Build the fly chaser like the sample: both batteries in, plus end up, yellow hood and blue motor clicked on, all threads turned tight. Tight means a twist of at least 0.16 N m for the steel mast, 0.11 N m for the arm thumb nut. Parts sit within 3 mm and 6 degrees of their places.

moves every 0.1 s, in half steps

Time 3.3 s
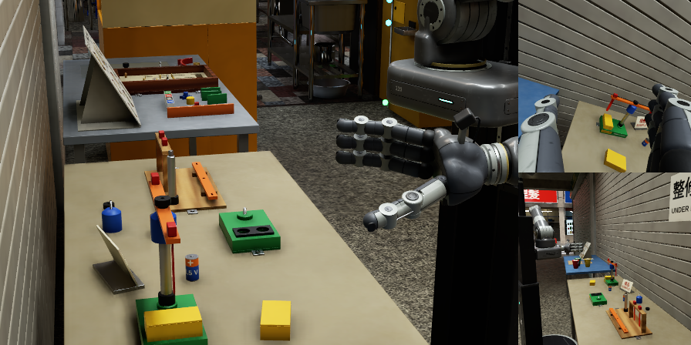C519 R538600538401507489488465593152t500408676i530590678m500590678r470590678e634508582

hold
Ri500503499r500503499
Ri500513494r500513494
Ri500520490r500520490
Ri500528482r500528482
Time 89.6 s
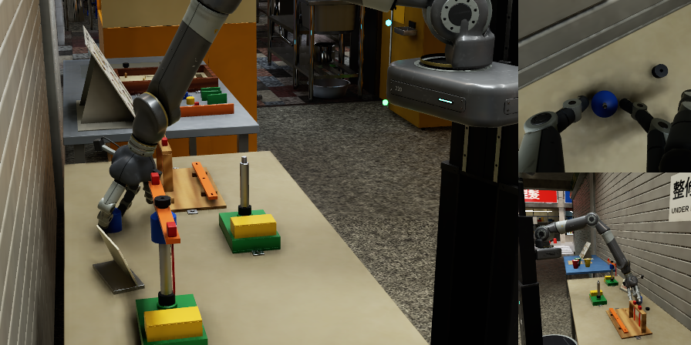C519 R418674697460591513532500595052t500461676i530625657m500536678r470625657e501531669

Rt500505500m500495500
Rt500505500m500495500
Rt500505500m500495500
Rt500506500m500495500
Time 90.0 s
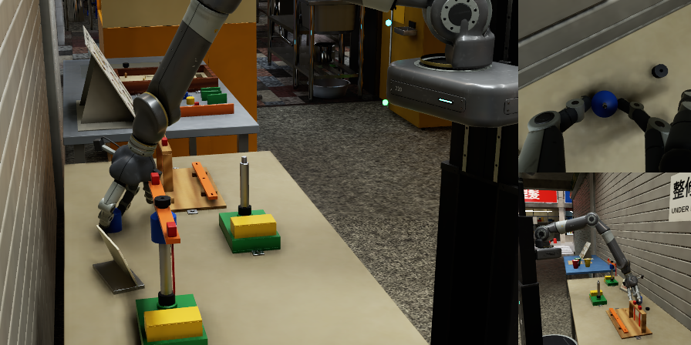C519 R418674697460591513532500595043t500465676i530625657m500531678r470625657e501531669

Rt500506500m500495500
Rt500505499m500492498r500499501
Rt500514495i500496503m500477492r500494505
Rt500524491i500493506m500463484r500493506
R500496500t500526490i500493506m500460482r500493506
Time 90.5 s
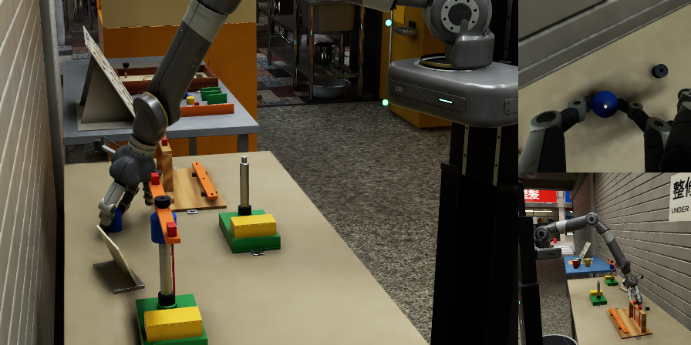C519 R418674697460591513532500595037t500469676i530620661m500529678r470619662e501531669

R504480501t500527490i500492506m500459482r500492506
R510462500i500492506r500492506
R531444500i500492506r500492506
R553432499i500492505r500492505
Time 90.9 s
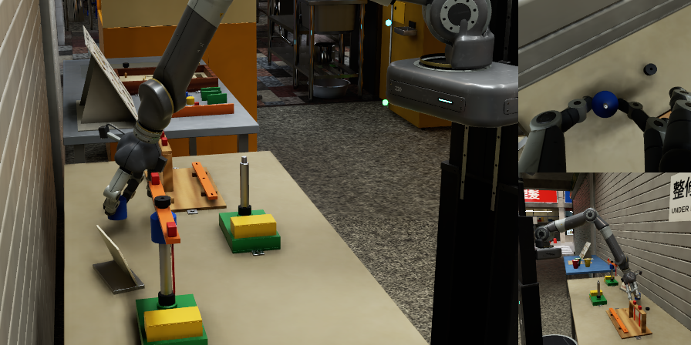C519 R423665697459590514532500595036t500469675i530611668m500529678r470611668e504523669

R571432497i500492505r500492505
R581440497i500493504
R587444498i500492504r500494503
R587446498500498498500
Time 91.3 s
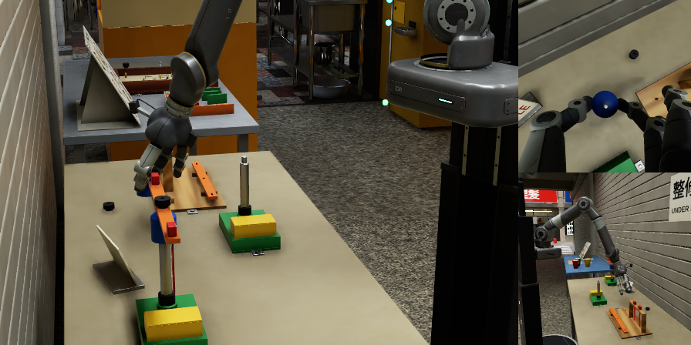C519 R441651696459590513532500595036t500469675i530602673m500529678r470602673e514504674

R589448495i500494503r500495502
R589448495i500494503r500495502
R587448498
R587448498r500496502e564438505
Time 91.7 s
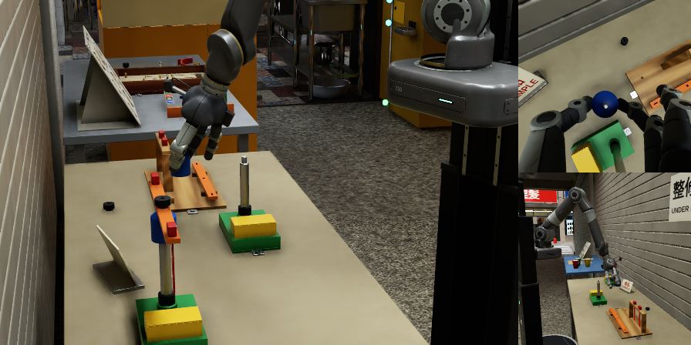C519 R458641696459590513531500595036t500469675i530596676m500529678r470597675e527489679

R589446497
R589446495
R589450497
R587454498500498498500
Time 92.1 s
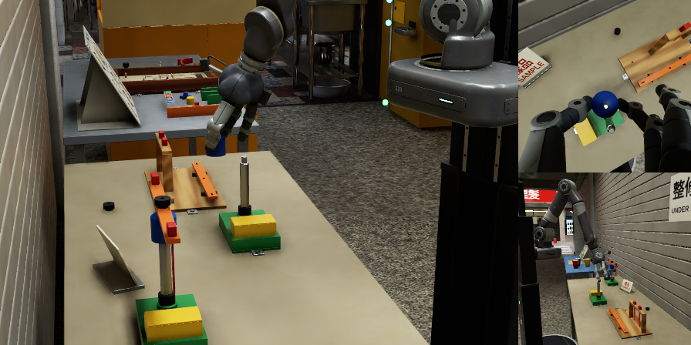C519 R480628695459590513531500595036t500469675i530595676m500529678r470595676e544476679

R582468499
R571488499
R545510499
R518524498500500500500
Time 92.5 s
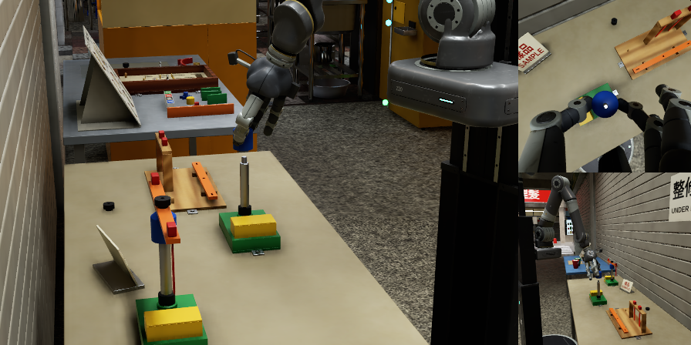C519 R493626695459590513530500595036t500469675i530595676m500529678r470595676e554471681

R504520499
hold
hold
hold
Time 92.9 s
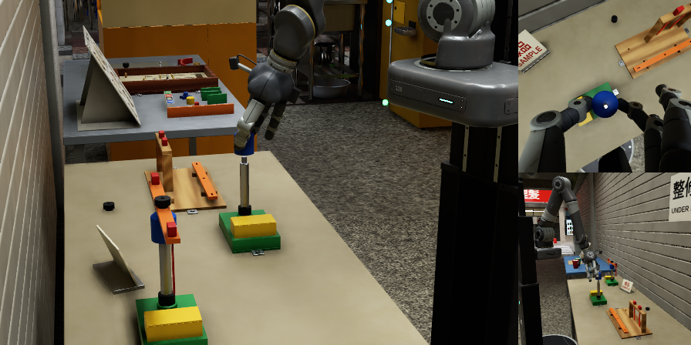C519 R493628694459590513531500595036t500469675i530595676m500529678r470595676e552472683

R500500500
R500502500t500530488m500453477
R502506498t500531487m500451475
R502508498t500532487
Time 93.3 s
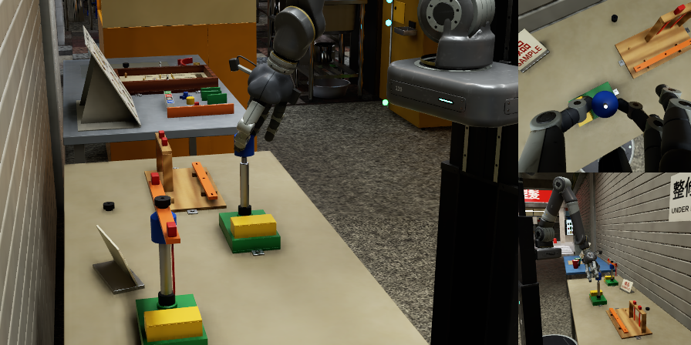C519 R493630694460591513531500595036t500469675i530595676m500529678r470595676e552473683

R502508500
R502508500
R500510500
R500514500
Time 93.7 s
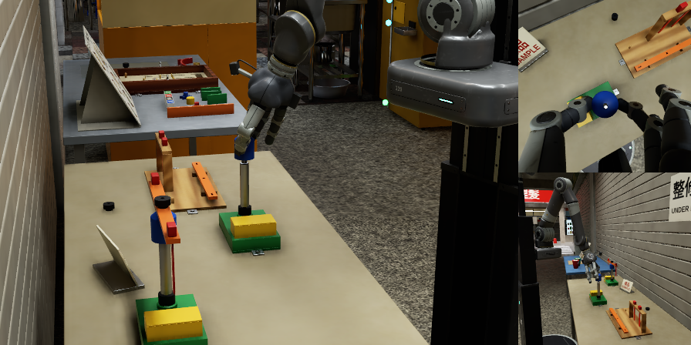C519 R493632694459590513531500595036t500470675i530595676m500529678r470595676e550474685

R502520500
R500520500
R498516500
R500516500
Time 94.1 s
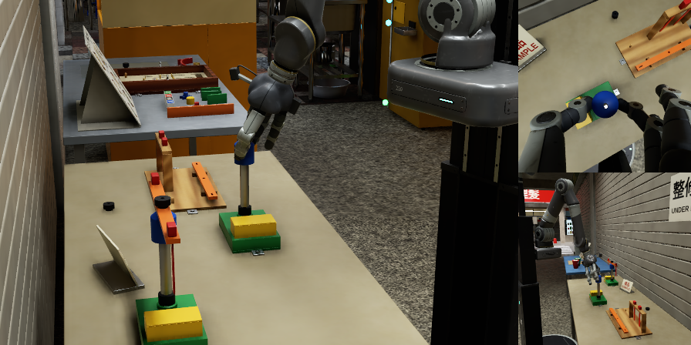C519 R493634694459590513530500595036t500470675i530595676m500529677r470595676e547476687

R498522500
R498526500
R496528501
R496528501
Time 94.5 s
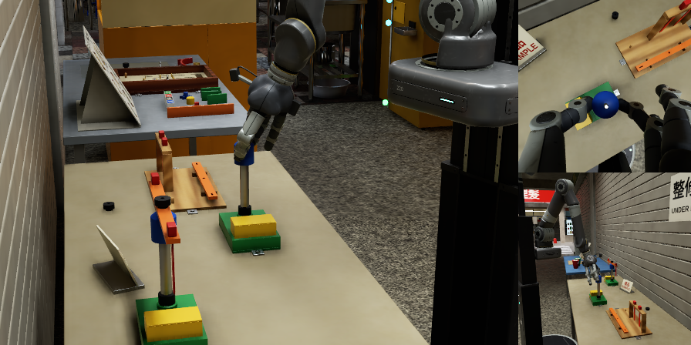C519 R493635694458590513530500595036t500471675i530595676m500530677r470595676e546477687

hold
R498524500
R500516500
R502508500
R502502500
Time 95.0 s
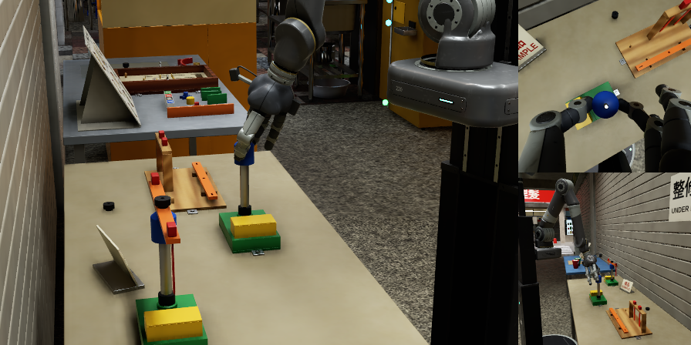C519 R493635694459590513531500595036t500470675i530595676m500529677r470595676e547477687

R502500500
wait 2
R502500500t500517495m500474491
Rt500501500m500499500
Rt500499500m500501500
R502500500t500497500m500502500
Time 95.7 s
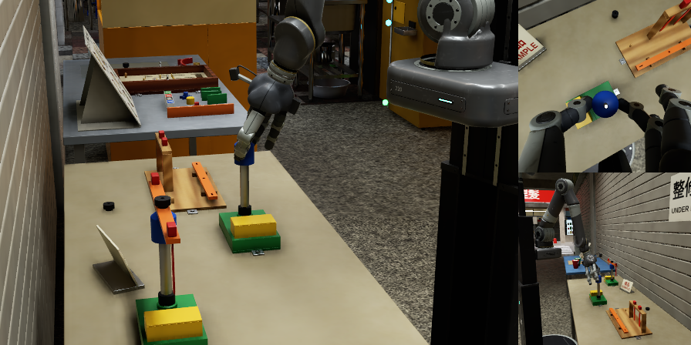C519 R493634694459590513531500595040t500468675i530595676m500531678r470595676e547476687

Rt500497500m500502500
R500500500t500492500i500508496m500507500r500509496
Rt500491500i500517491m500508500r500517491
Rt500493500i500517490m500506500r500519489
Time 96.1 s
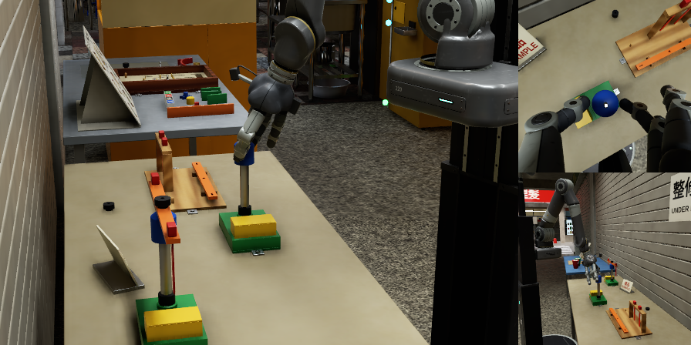C519 R493634694460591513531500595054t500461675i530606671m500538678r470606671e547476687

Ri500516489r500515490
R500496500t500498500i500513490m500501500r500512491
R500480500i500512491m500501500r500511491
R500460500
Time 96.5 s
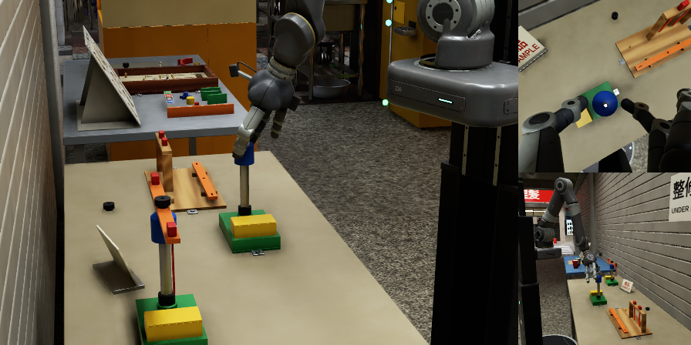C519 R493632694459590513531500595058t500459675i530620661m500539678r470619661e549475685

R501434504498502500500i500504496
R497422513498504498500
R488448539492514493500i500501499r500501499
R475488567486524491500i500505496r500501499
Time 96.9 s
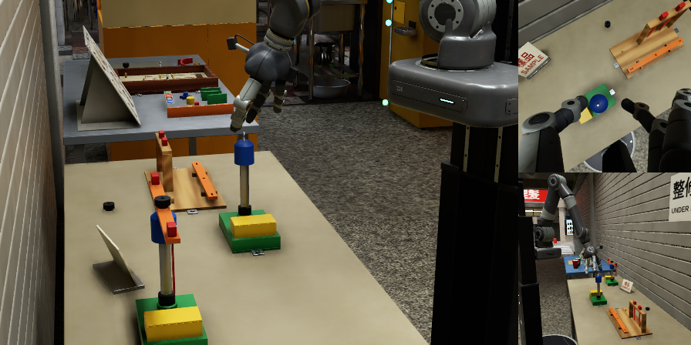C519 R492619700463592512538503592058t500458675i530621660m500540678r470624657e561467677

R469518582484530491500i500505496
R469534584484530491500i500503497
R472536580486530491500
R474536579488532490500
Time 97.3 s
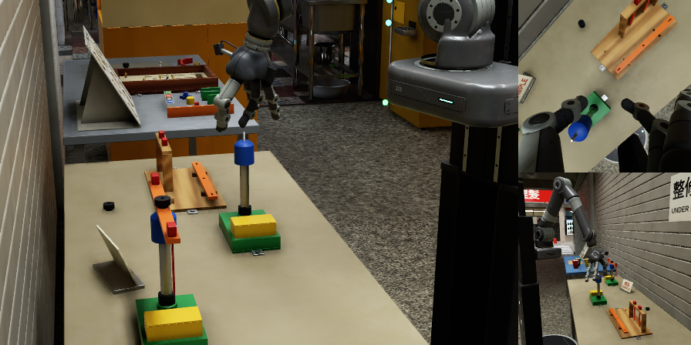C519 R485626718472596508559510580058t500458675i530623659m500540678r470625657e551474686

R472538580490532490500i500503497
R472538580490530490500
R472536580490530490500e445554530
R472536580492532490500e447558530
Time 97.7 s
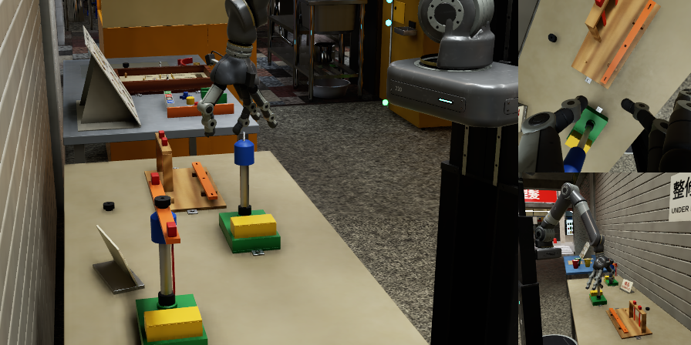C519 R479634736482598505578511562058t500458675i530622659m500540678r470625657e538485692

R472536582492532490500e444564526
R472538580492532490500e446570526
R472538580494532489500e449576527
R474540579496530489500
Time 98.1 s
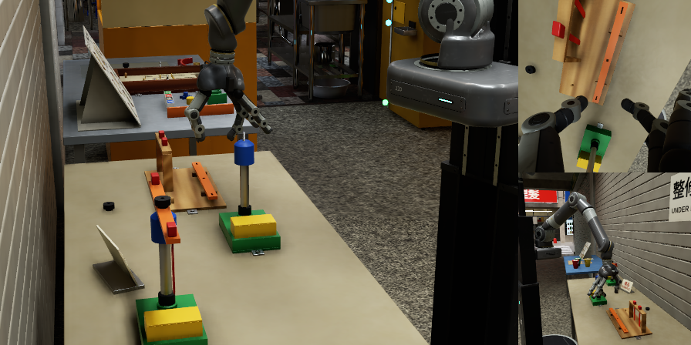C519 R473643754492600502591507540058t500458675i530623659m500540678r470625657e525501699

R474550577496530489500
R476562571496528491500
R483570553499520494500
R489568533499512496500
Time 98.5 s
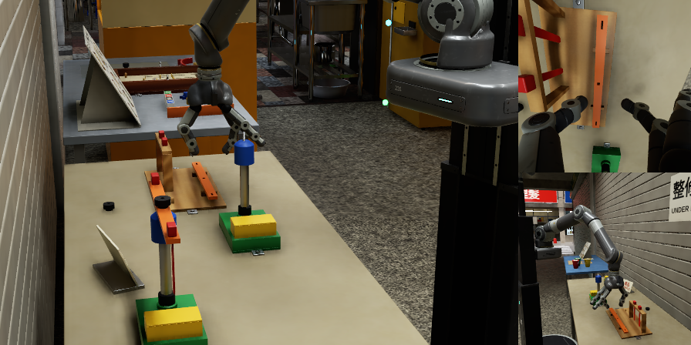C519 R469657767500600499597500523058t500458675i530623659m500540678r470625657e517523706

R493554516502506500500
R497538505502502502500
R498520500
R500506500
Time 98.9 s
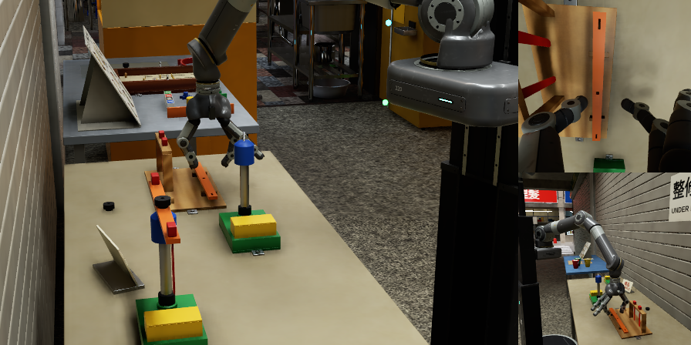C519 R468664769500600500598500521058t500458675i530623659m500540678r470625657e515532708

hold
hold
R500506500t500504500i500502498m500496500
R498516500m500495500
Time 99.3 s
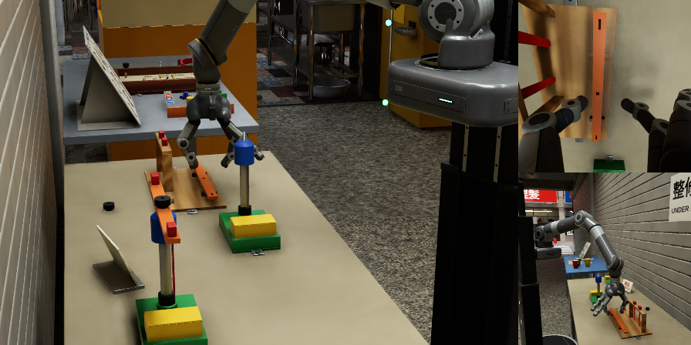C519 R468665769500600500598500521056t500459675i530622659m500539678r470625657e515532708

R496526501
R494532501t500504500m500495500
R491534498t500504500m500495500
R485532497t500504500m500495500
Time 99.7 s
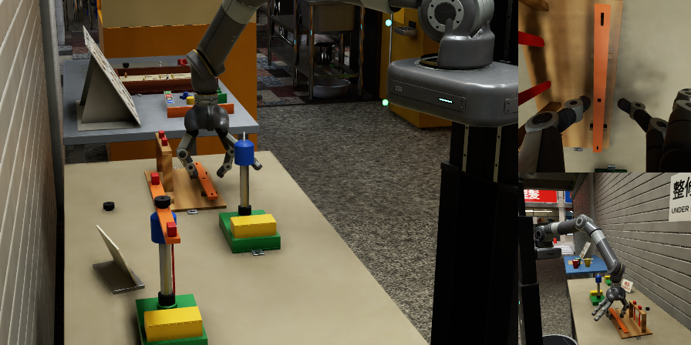C519 R467672769500600500598500521046t500464675i530622660m500533678r470625657e514539709

R485524497t500504500m500495500
R491514498t500504500m500495500
R496506499t500504500m500495500
Rt500504500m500496500
